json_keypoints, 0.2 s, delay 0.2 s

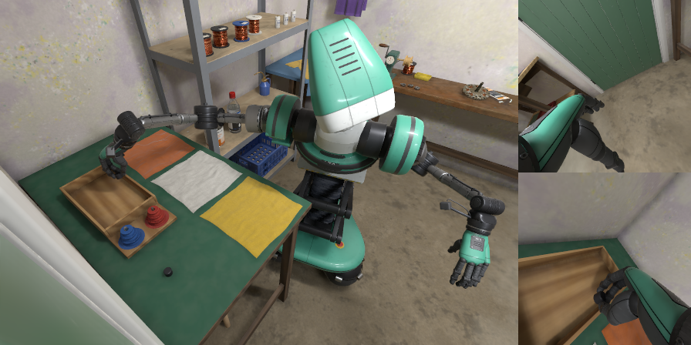R 515 -656 883, 0 -1 -100, 26 -97 1, 1, tips 13 39 122, 27 65 126, 6 47 121, -10 43 56, -22 42 51. L 311 459 684, 0 0 -100, -100 0 0, 96, tips 15 12 123, 21 -106 124, 4 -106 125, -13 -107 122, -28 -104 102. Base. Camera 930 43 1488, -67 -29 -68, -38 92 -1
{"right": {"points": [515.9, -655.5, 1002.7, 512.5, -645.9, 882.7, 518.1, -666.7, 882.8], "thumb": [12.5, 39.4, 122.1], "index": [27.0, 64.9, 126.1], "middle": [5.8, 46.9, 121.2], "ring": [-10.2, 43.3, 55.7], "little": [-21.9, 41.8, 51.2]}, "left": {"points": [311.6, 459.0, 804.5, 253.4, 459.2, 684.6, 369.4, 459.1, 684.4], "thumb": [15.0, 12.0, 123.1], "index": [21.1, -105.6, 124.2], "middle": [4.0, -106.2, 125.3], "ring": [-12.6, -106.9, 121.5], "little": [-28.2, -104.4, 102.2]}, "base": [0.0, 0.0, 0.000]}

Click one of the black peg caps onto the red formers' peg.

{"right": {"points": [540.1, -622.9, 1006.4, 534.7, -614.5, 886.4, 544.7, -631.8, 886.4], "thumb": [23.9, 66.6, 108.0], "index": [19.1, 34.7, 112.1], "middle": [5.8, 50.9, 124.2], "ring": [-10.3, 43.6, 55.5], "little": [-21.5, 41.8, 51.2]}, "left": {"points": [311.5, 459.1, 804.4, 253.4, 459.3, 684.5, 369.4, 459.2, 684.4]}, "base": [-0.1, 0.0, 0.000]}
